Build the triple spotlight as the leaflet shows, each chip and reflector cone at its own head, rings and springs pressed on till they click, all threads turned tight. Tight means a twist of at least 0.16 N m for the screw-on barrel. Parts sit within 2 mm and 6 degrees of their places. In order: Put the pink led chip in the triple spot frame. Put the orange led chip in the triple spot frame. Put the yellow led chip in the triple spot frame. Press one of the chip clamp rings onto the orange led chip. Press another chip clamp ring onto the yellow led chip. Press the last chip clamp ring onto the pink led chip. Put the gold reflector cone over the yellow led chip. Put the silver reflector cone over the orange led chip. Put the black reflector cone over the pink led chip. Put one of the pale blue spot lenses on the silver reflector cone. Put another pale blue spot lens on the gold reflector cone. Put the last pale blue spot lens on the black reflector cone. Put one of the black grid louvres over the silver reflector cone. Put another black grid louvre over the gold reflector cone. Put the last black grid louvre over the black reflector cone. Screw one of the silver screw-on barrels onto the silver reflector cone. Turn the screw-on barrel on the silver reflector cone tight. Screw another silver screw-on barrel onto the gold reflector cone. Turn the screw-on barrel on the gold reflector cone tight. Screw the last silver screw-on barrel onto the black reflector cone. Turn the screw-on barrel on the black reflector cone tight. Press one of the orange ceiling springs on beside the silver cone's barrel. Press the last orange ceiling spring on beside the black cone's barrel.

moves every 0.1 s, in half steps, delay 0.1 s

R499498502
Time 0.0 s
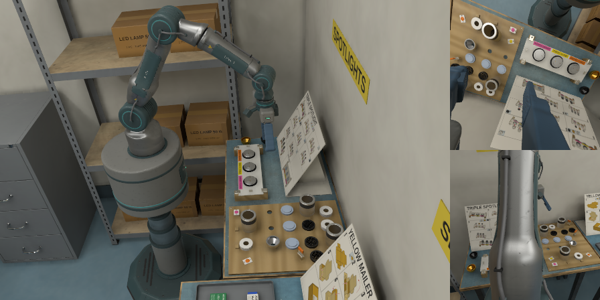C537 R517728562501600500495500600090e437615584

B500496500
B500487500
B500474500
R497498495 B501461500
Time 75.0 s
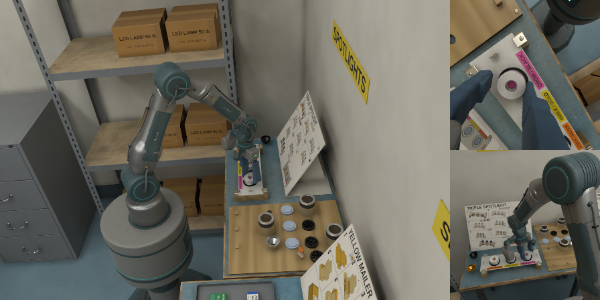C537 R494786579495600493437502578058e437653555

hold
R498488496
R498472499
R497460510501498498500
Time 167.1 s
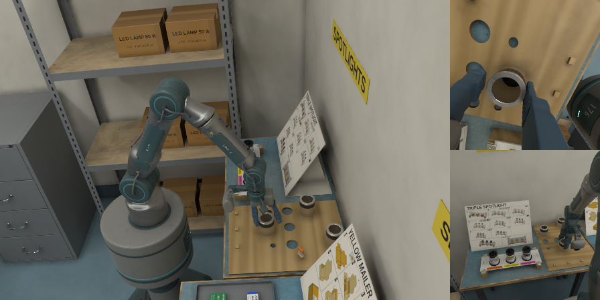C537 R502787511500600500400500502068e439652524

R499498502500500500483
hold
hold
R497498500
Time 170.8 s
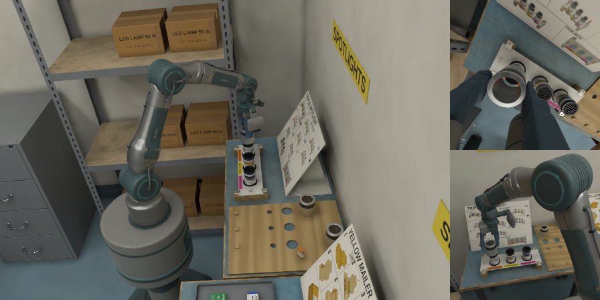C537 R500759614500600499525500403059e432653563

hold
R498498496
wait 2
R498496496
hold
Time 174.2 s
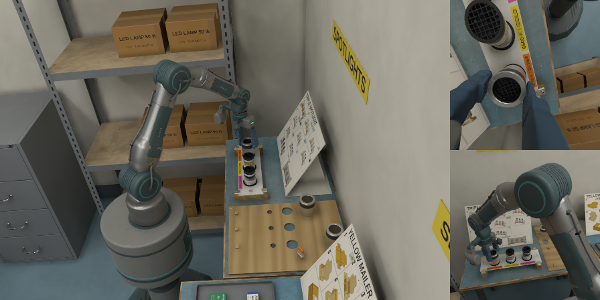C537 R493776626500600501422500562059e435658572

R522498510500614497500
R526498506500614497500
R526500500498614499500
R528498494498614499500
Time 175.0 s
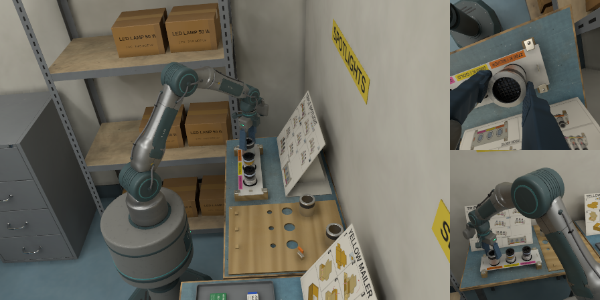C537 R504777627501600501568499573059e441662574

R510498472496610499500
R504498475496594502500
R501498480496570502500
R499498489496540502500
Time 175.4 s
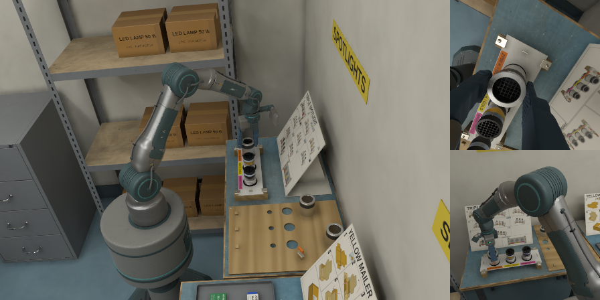C537 R506777622501600501600499509059e442662572

hold
hold
hold
R498498499499500502510
R498498499499500502508
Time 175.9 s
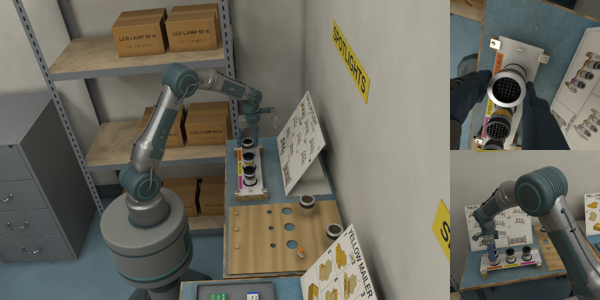C537 R506777621501600500600499497059e442661572

hold
hold
R499498502500486500500
R501498508500462500500
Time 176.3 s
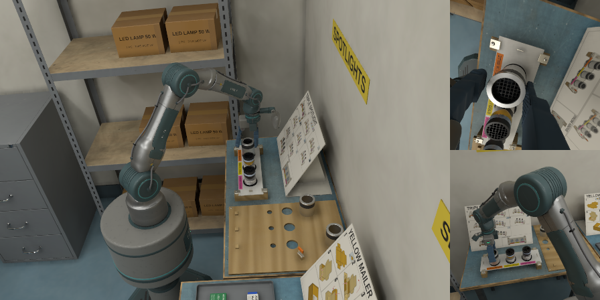C537 R506777621500600499600500498067e442662572

R499498517500432500500
R494496523502406501500
R486496524502392501500
R480496522502386501500
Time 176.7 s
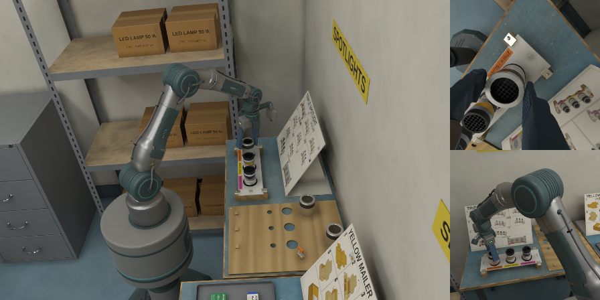C537 R505777625501600499587500550067e442663574

R475498518500386500500
R472496513502386501500
R468496508502386501500
R467496499502386501500
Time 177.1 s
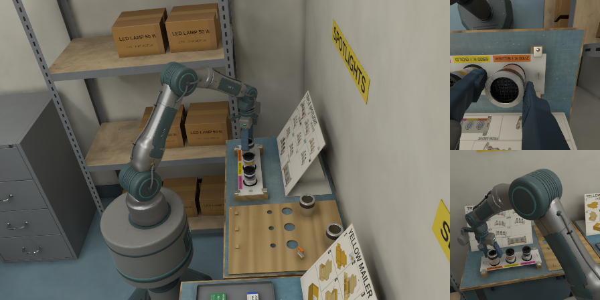C537 R500777629501600500522500597067e440662575

R467498494502386501500
R469498488502386501500
R473496483502386501500
R475496477502388501500
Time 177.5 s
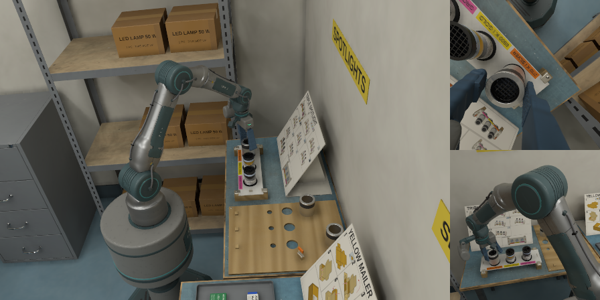C537 R494777628501600501443500582067e436660574

R480498474500388500500
R485498470500386500500
R492498468499386502500
R499496466499386502500
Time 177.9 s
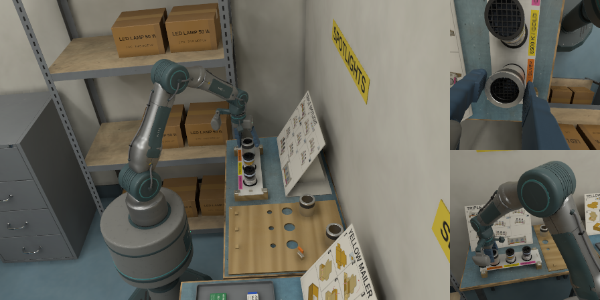C537 R491777623500600501401500515067e434657571

R503496467500386500500
R509498469500386500500
R515498471500386500500
R520498478500386500500
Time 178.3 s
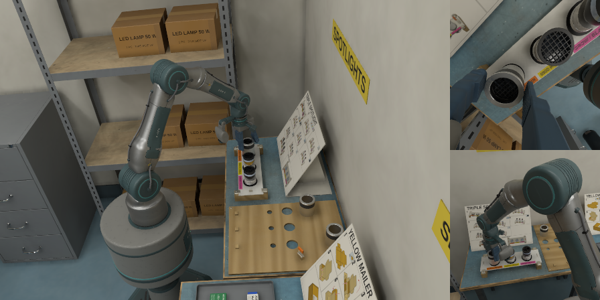C537 R492777616499600501422500437067e434655568

R525496482500386500500
R527496488500386500500
R525498494500398500500
R520498501500418500500
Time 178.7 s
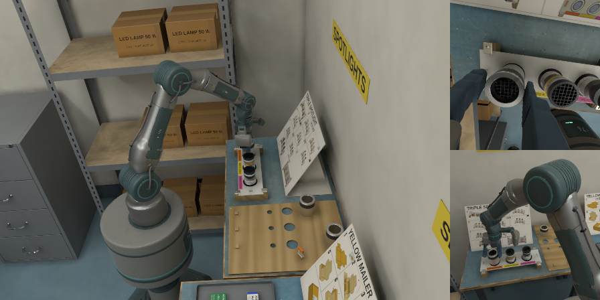C537 R498777613499600500492500400067e436657567

R512498504500446500486
R506496502501474498500
R498498499
hold
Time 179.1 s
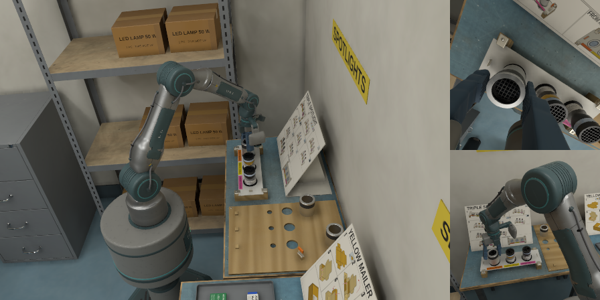C537 R500777614499600500526500403061e439658568

hold
hold
R493498497500514500500
R488498496500538500504
R480498497500568500500
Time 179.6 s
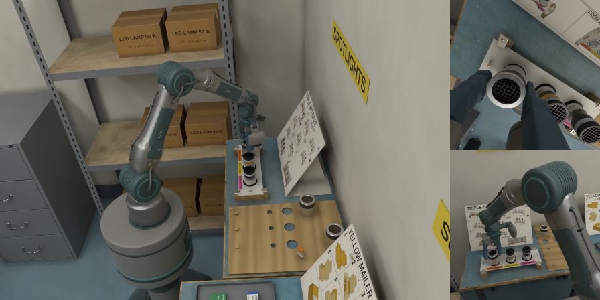C537 R500777614499600500522500402060e438658568

R474498500498594499500
R471498505498608499500
R471498510499612502500
R475498516499612502500
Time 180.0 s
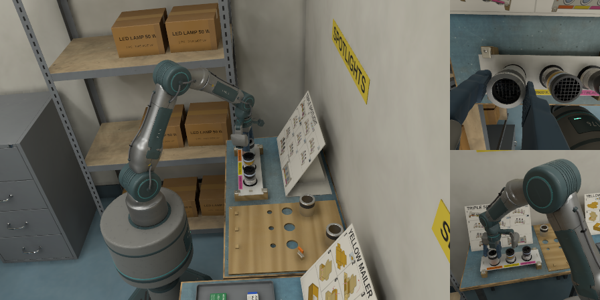C537 R496777615500600500461500408060e435656567

R479498519500612503500
R484498523502614501500
R489498527502614501500
R496498527502614501500
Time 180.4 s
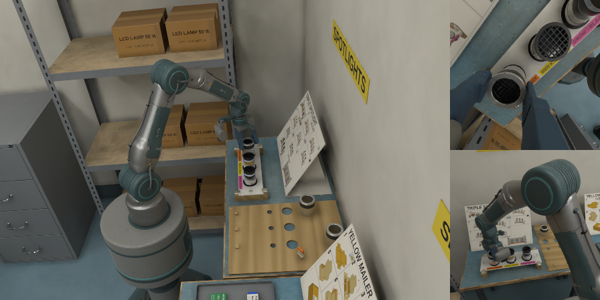C537 R492777619500600500406500465060e434656569

R502498527503614500500
R509498527501614498500
R514498524501614498500
R519498521501612498500
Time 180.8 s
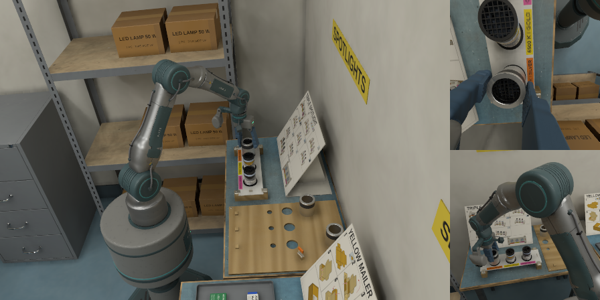C537 R492777625500600500411500546060e435658572

R523498516500612497500
R528498510500614497500
R530498504500614497500
R530498498498612496500
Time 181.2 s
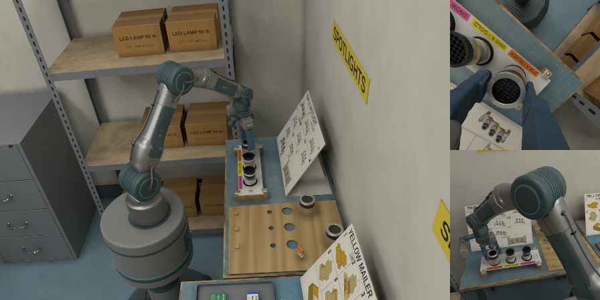C537 R496777628499600500473499596060e438661574

R527498491498612496500
R527498486497612497500
R525498479497614497500
R520498475497614497500
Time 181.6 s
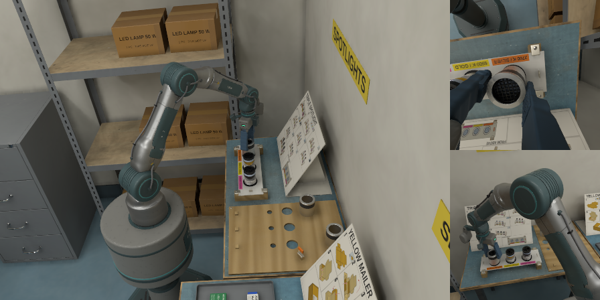C537 R502777628500600501552499585060e441662574

R515498471496612499500
R508498471496600499500
R503498474496582499500
R499498482497554500500
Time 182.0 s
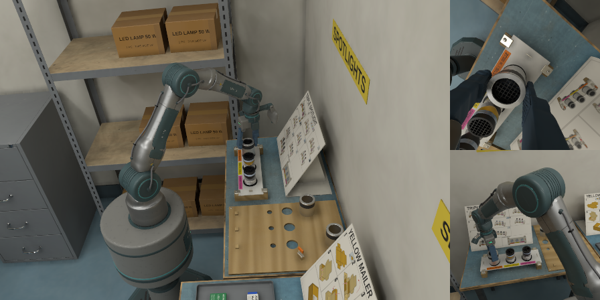C537 R506777623501600500597499522060e442662573

R498498490497524500500
hold
hold
R498496496500500500510
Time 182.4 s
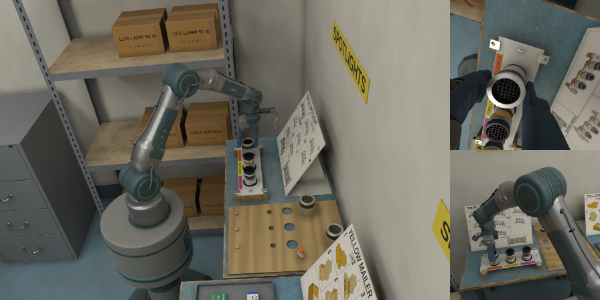C537 R506777621501600499600499497060e442662572

R498496496500500500507
hold
hold
R497498500500494500500
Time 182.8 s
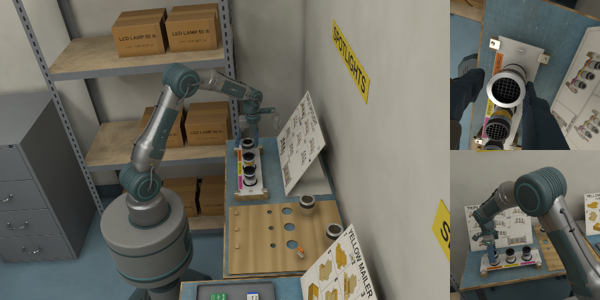C537 R506777621500600499600500497070e442662572

R501498506500474500500
R502498514500448500500
R497498520502420501500
R488496524502398501500
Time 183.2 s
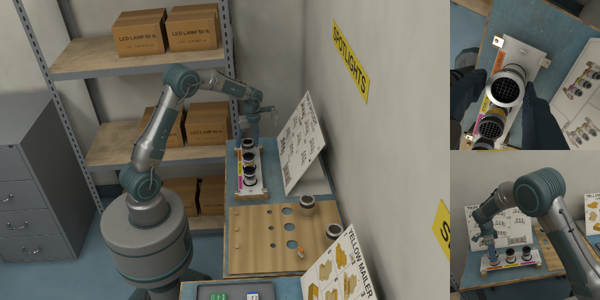C537 R506777622501600499599500516067e442663573

R483496525502388501500
R478498521500386500500
R475498516502386501500
R470496509502386501500
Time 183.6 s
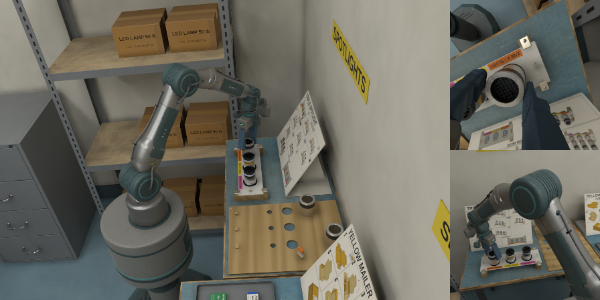C537 R503777628501600499560500580067e441663575

R468496502502386501500
R466496498502386501500
R468496492502386501500
R470498486502386501500
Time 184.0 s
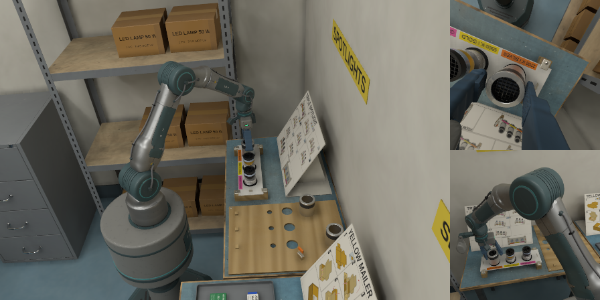C537 R497777629501600500481500598067e438661575

R473498479502386501500
R477498474502388501500
R483496471500388500500
R487496469499386502500
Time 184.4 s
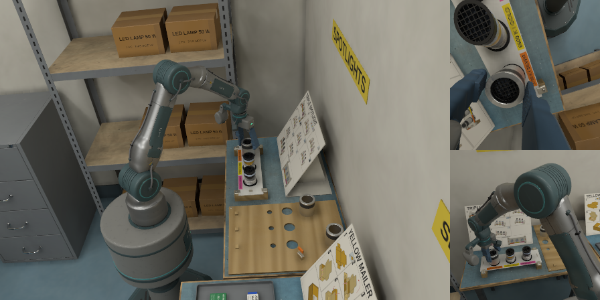C537 R492777626500600501415500553067e435658572

R495496468499386502500
R502498468500386500500
R508498468500386500500
R511498470500386500500
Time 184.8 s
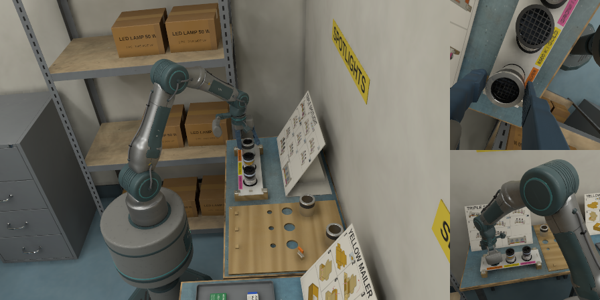C537 R491777619500600501403500474067e433656569

R518496474500386500500
R523496480500386500500
R527498486500386500500
R527498491500390500500
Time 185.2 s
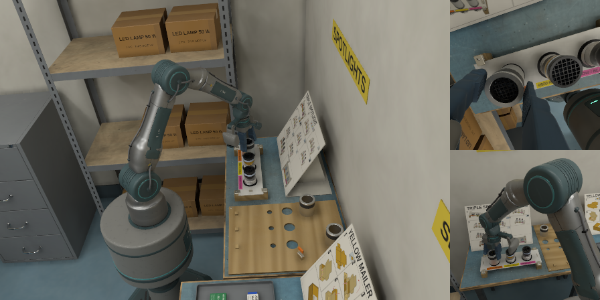C537 R495777614499600500453500411067e435656567

R524498496500406500500
R516496503500430500486
R507498503500462500500
R502498501501486498500
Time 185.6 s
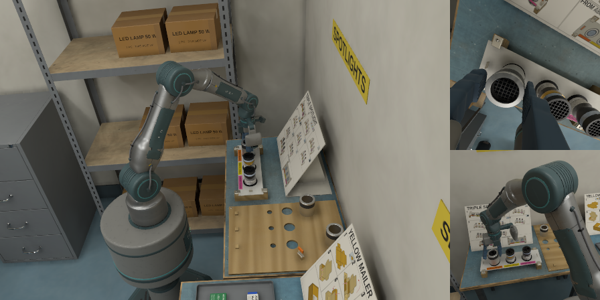C537 R500777614499600499519500402067e438658568

hold
hold
hold
R495496496500506500500
R491498495500526500500
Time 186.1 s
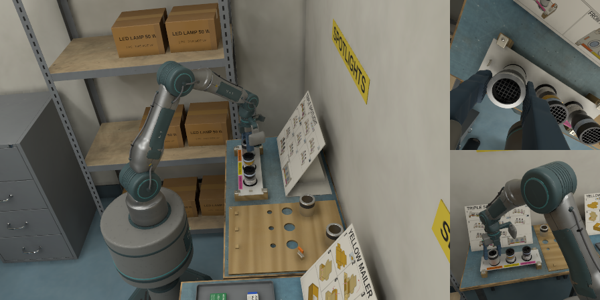C537 R500777614499600500526500403060e438658568

R484498495500552500500
R477498497500582500500
R470498502498602499500
R471496507499612502500
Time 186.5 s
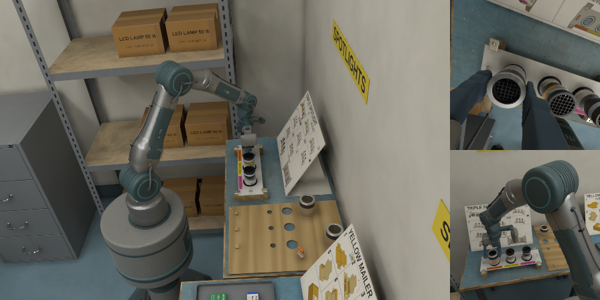C537 R498777614499600500491500400060e437657567

R472496513499614502500
R476496517499614502500
R482496522499614502500
R486498524500612500500
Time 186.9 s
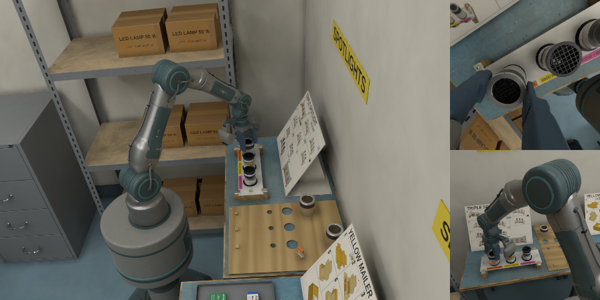C537 R493777617500600500421500439060e434656568

R492496527502612501500
R499496527502614501500
R504496527502614501500
R510498526501614498500
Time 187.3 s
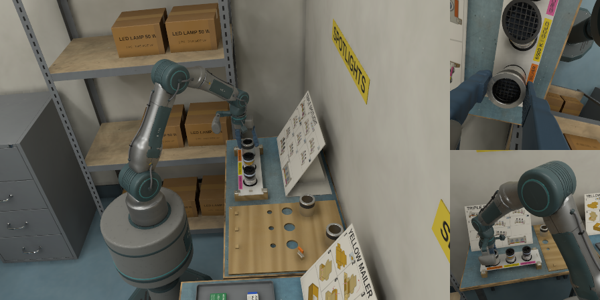C537 R491777622500600500401500516059e434657571

R515498523501614498500
R522498518501614498500
R526498513501612498500
R528498507500612497500
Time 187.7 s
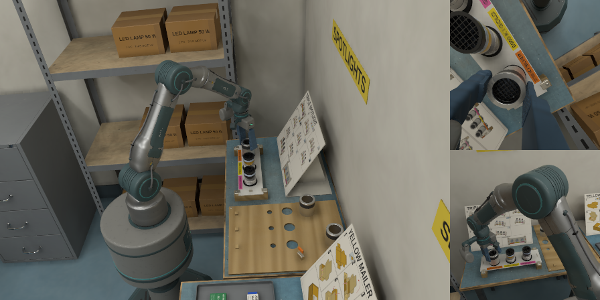C537 R494777627500600500445500584059e437660574

R530498501500612497500
R529498495498614496500
R527496488498612496500
R527498483497612497500
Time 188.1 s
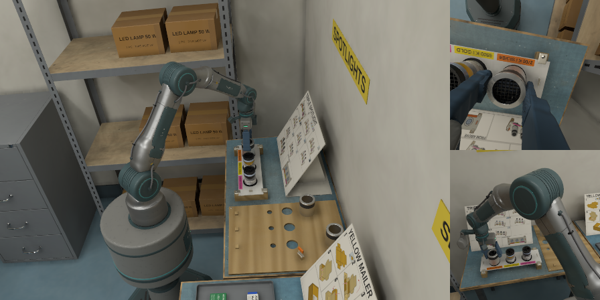C537 R500777628500600501524499597059e440662575

R523496478497614497500
R518498474496614499500
R513498472496608499500
R506498474497592500500
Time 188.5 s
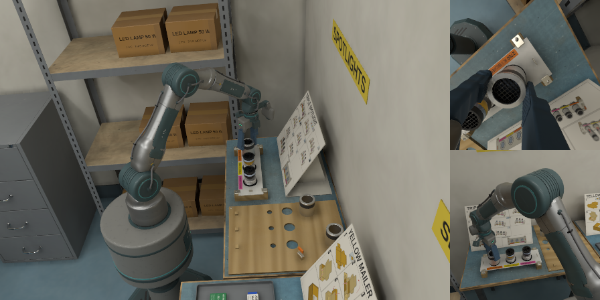C537 R505777625500600501588499548059e442663574

R502496478497570500500
R498496486497538500500
hold
hold
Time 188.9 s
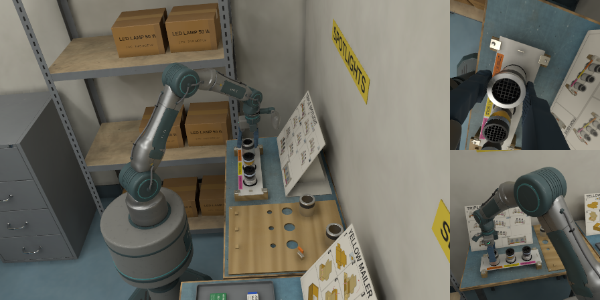C537 R506778621501600500600499498059e442662572

R498498496499500502500
hold
hold
R498496496500498500510
R498496496500498500508
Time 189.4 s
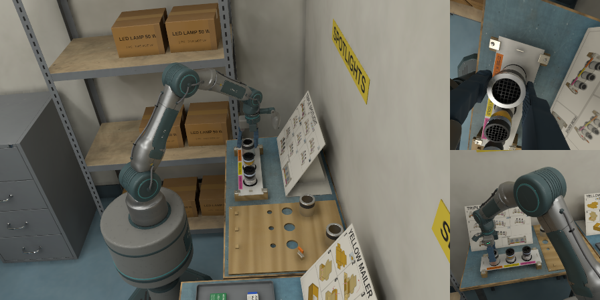C537 R506778621501600499600499497059e442662572

hold
hold
R498498499500496500500
R501498506500476500500
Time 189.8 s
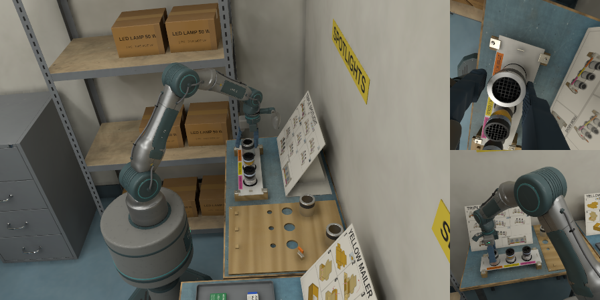C537 R506777621501600499600499498067e442662572

R502498514500448500500
R497498520502418501500
R488498524502398501500
R483496525500388500500
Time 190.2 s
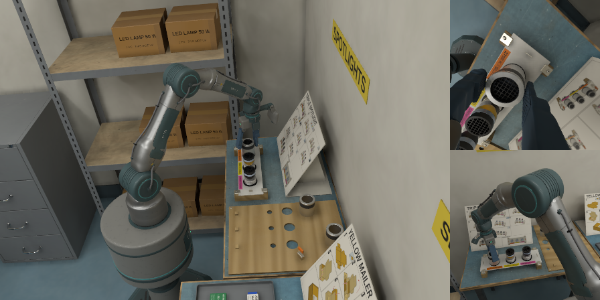C537 R506778624500600499591500541067e443663573

R478496521500386500500
R473498514502386501500
R470498509502386501500
R468496505502386501500
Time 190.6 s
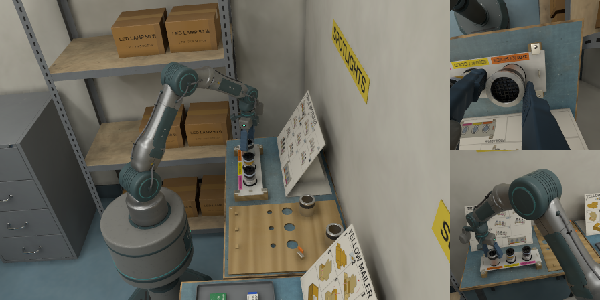C537 R501778629501600500532500595067e441663575

R467496499502386501500
R468496492502388501500
R470498483502388501500
R473496479502386501500
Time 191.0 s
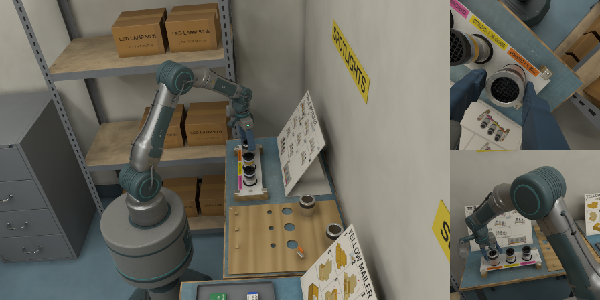C537 R495777628501600501453500588067e437660574

R477498474499386502500
R483496471499386502500
R487498469499386502500
R495496468502386501500
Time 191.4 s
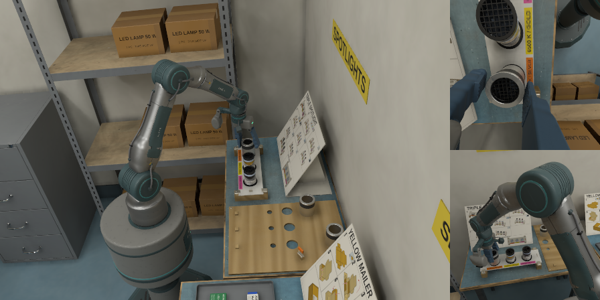C537 R491777623500600501403500525067e434657571

R501496467502386501500
R508498468500386500500
R514498470500386500500
R519498477500386500500
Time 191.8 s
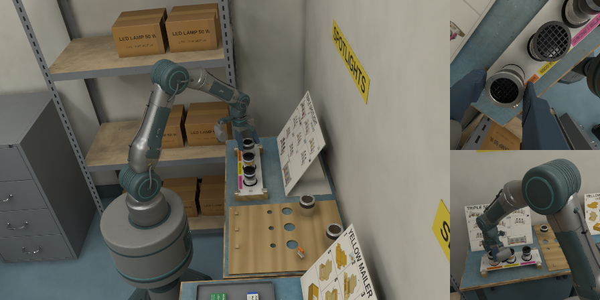C537 R492778617499600501416500446067e434656568

R522496479500386500500
R525498484500386500500
R527498491500390500500
R524498499500408500500
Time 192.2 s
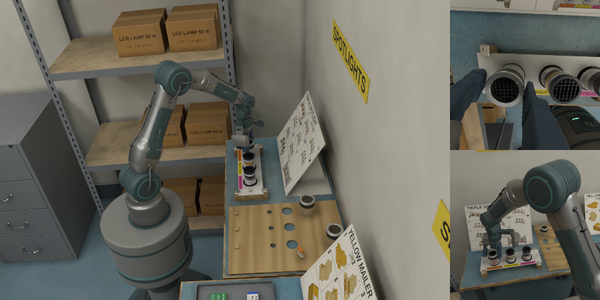C537 R497778613499600500483500401067e436657567

R516496503501430498460
R507496503501460498460
R502498501501486498460
R498498499500500500460
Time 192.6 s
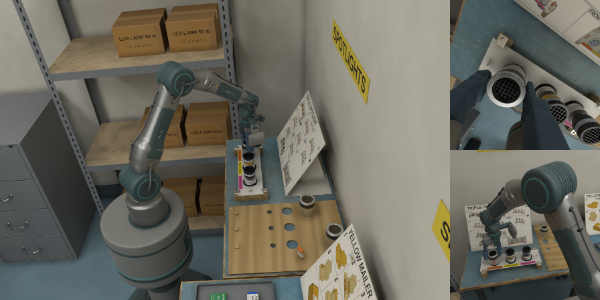C537 R500777614499600500526500403060e439658568

R497498497500506500490
R491498495500528500490
R485498496498554499490
R477498497498586499500
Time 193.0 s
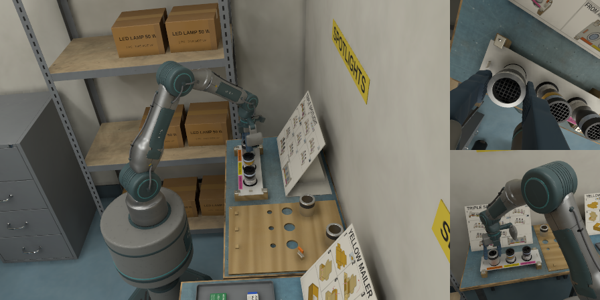C537 R499777614499600500513500401059e438658568

R472498503498606499500
R471498507499616502500
R473498514499618502500
R477498520499620502500
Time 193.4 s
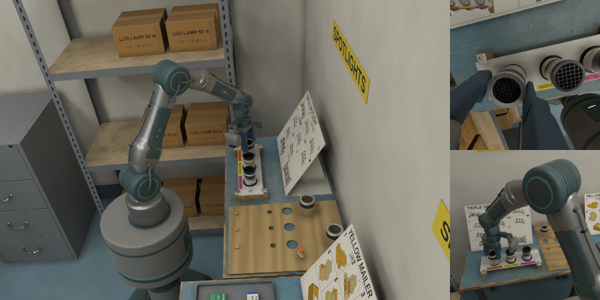C537 R494777616500600500441500419059e435656567

R482498522502620501500
R488498524502618501500
R494498526502618501500
R502498527503620500500
